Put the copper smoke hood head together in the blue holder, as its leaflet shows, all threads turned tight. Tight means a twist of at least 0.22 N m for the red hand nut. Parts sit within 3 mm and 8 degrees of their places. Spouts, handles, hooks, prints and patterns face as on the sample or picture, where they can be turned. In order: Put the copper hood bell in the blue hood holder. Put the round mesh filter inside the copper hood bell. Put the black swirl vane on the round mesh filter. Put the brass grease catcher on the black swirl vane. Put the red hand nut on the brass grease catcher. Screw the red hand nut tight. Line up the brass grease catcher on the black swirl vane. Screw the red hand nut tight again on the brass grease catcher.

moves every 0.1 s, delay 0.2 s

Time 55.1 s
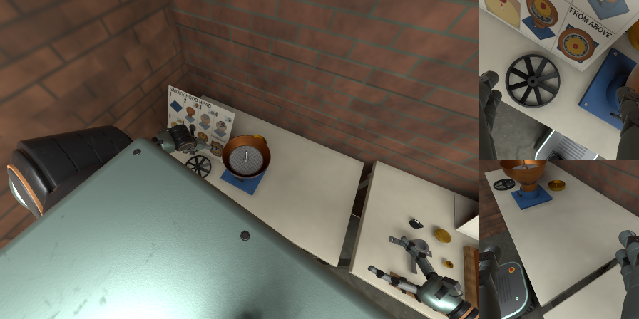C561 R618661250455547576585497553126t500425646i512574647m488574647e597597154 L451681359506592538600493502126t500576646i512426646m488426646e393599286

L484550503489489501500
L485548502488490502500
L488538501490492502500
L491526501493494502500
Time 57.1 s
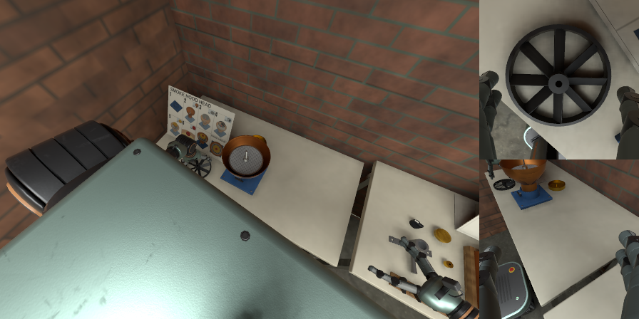C561 R618661250455547576585497553126t500425646i512574647m488574647e597597154 L439716360497599514596499530126t500576645i512426646m488425646e416618289

Lt500520485i500479486m500480486
Lt500511490i500488491
hold
hold
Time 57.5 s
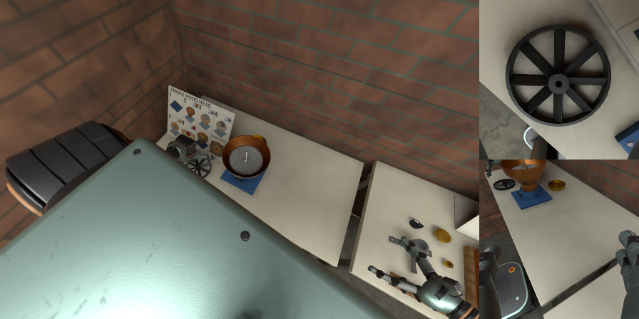C561 R618661250455547576585497553126t500425646i512574647m488574647e597597154 L439716360497599514596499530126t500598630i512403633m488403633e416618289

hold
L500506500500500501500t500493507i500508505m500508505
L500513501t500488510i500513508m500513508
L500519501t500488510i500513508m500512508
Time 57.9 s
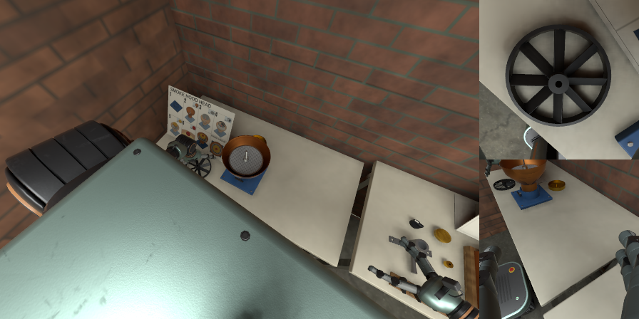C561 R618661250455547576585497553126t500425646i512574647m488574647e597597154 L439717360496599514596499530126t500602626i512398629m488398629e416618289

L500520500t500487509i500511507m500511507
L500517499t500488508i500512508m500512507
L500511499t500489507i500512507m500514508
L499505499500501500500t500490506i500511507m500512507
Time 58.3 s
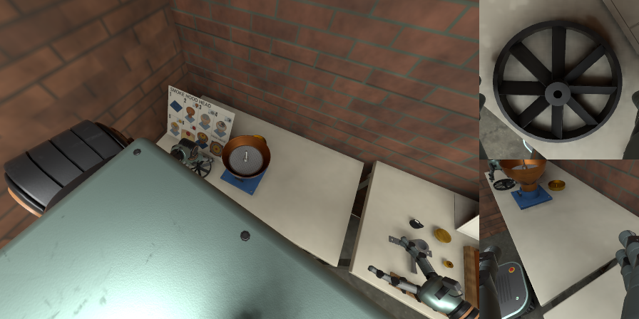C561 R618661250455547576585497553126t500425646i512574647m488574647e597596154 L439725361496599513596500530126t500586638i512414639m488413639e422621291

Lt500499500i500501500m500501500
L499501499t500491503i500507502m500507502
Lt500481506i500514504m500514504
Lt500478508i500516506m500516506
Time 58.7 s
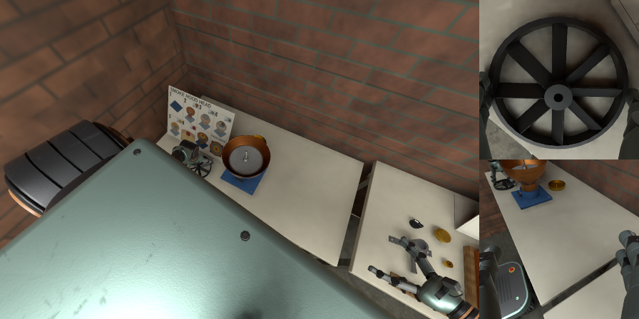C561 R618661251455547576585497553126t500425646i512574647m488574647e597597154 L439727361496599513596500529126t500582641i512419643m488419642e425621292

Lt500478507i500517506m500517506
hold
Lt500478507
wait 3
L499495499
L499487499
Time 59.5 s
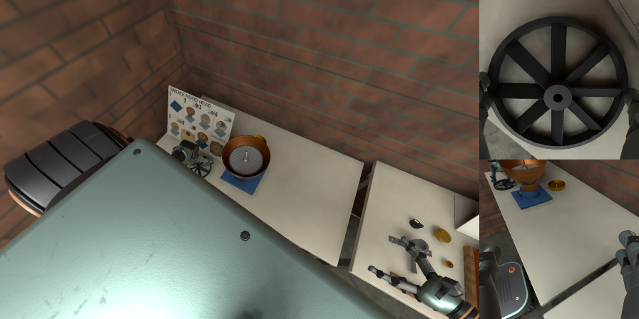C561 R618661251455547576585497553126t500425646i512574647m488574647e597597154 L439727361496599513596500529126t500580642i512420643m488420642e425621292

L499474500
L500462500501500500500
L504453498505503499500
L509448497510507498500
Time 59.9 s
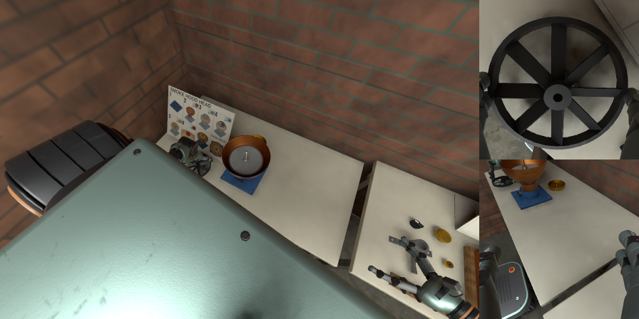C561 R618661250455547576585497553126t500425646i512574647m488574647e597596153 L439719361496599514596500529126t500580642i512420643m488420642e420620290

L514445496512510498500
L517446496513512498500
L518447497511512499500
L518447497509512500500
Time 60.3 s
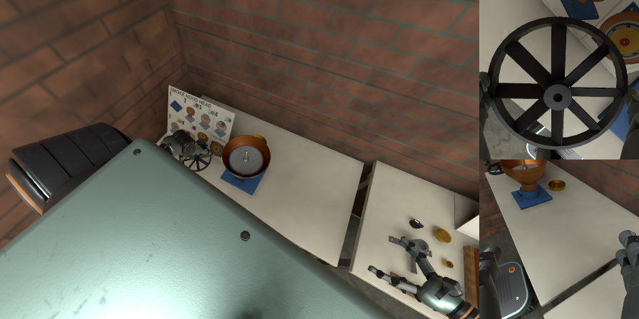C561 R618661250455547576585497553126t500425646i512574647m488574647e597597154 L444697360500596528598495518126t500580642i512420643m488420642e404611285

L520449497507512501500
L525451497506512502500
L534459496503512502500m500518507
L542468495501513503500
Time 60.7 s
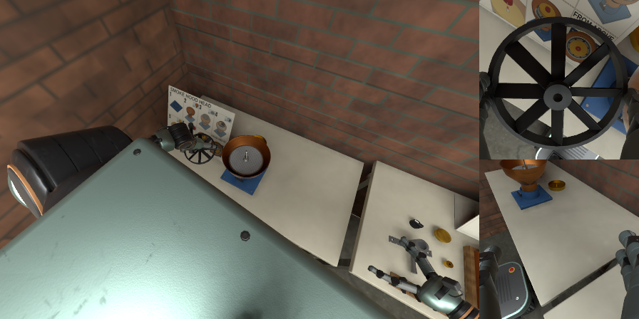C561 R618661250455547576585497553126t500425646i512574647m488574647e597597154 L453674359505591540600495499126t500580642i512420643m488420642e391596289

L544480495499512504500
L544491495497510504500
L548497495494510503500
L550501495493511504500
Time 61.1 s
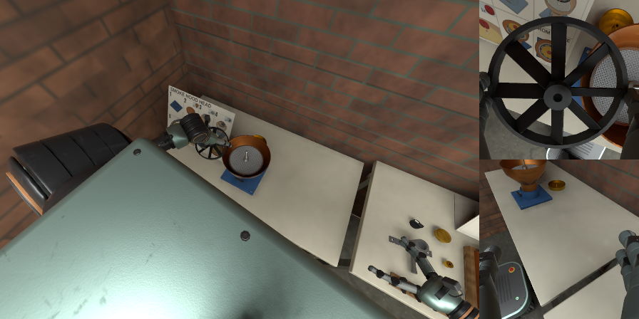C561 R618660250455547576585497553126t500425646i512574647m488574647e597596154 L470662358507592539598500481126t500580642i512420643m488420642e400606288

L552504495491511504500
L552508494488511504500
L546508495488510503500
L535507496490508502500
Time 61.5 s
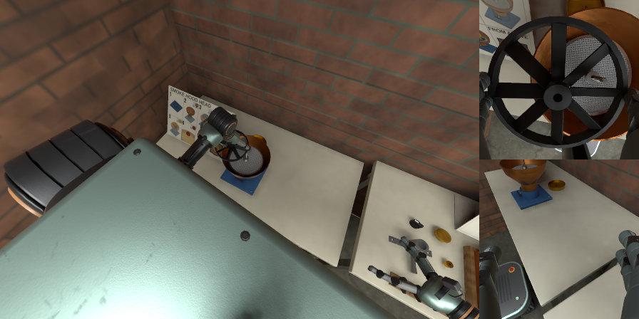C561 R618661250455547576585497553126t500425646i512574647m488574647e596596154 L492664356507596527594502466126t500580642i512420643m488420642e434627282

L519505497494505502500
L508502498497502501500
hold
L499499500500500499500
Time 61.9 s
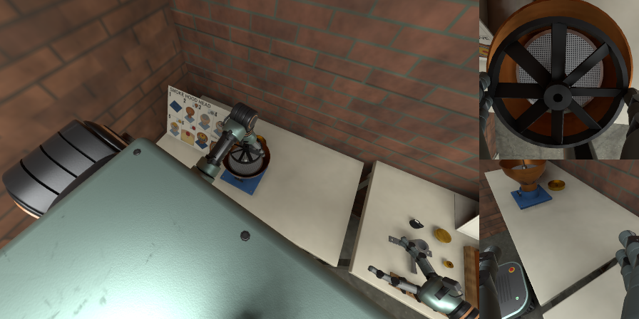C561 R617661250455547576585497553126t500425646i512574647m488574647e596596153 L505667354506599513590501456126t500580642i512420643m488420643e456629284

hold
hold
hold
hold
